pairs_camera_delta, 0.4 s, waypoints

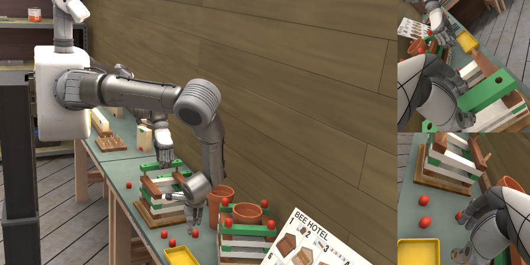R -30 330 1533, -7 94 32, 8 -32 94, 41, tips 14 22 134, 25 79 135, 7 79 135, -11 80 132. L -160 133 1830, -7 94 33, -40 -32 86, 27, tips 15 -27 134, 25 -70 136, 7 -70 135, -11 -70 131. Camera 926, 7 -94 -33

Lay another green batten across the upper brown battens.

R: position x=+0 y=+0 z=+0 rotation rx=-0.1 ry=+0.0 rz=+0.0 grip=-1 thumb thumb_x=+0 thumb_y=+0 thumb_z=+0 index index_x=+0 index_y=+0 index_z=+0 middle middle_x=+0 middle_y=+0 middle_z=+0 | L: position x=-3 y=+26 z=+9 rotation rx=+0.0 ry=+0.0 rz=-0.1 grip=-15 thumb thumb_x=+0 thumb_y=-22 thumb_z=-6 index index_x=-1 index_y=+12 index_z=-3 middle middle_x=+0 middle_y=+5 middle_z=-2 ring ring_x=+0 ring_y=+3 ring_z=-1
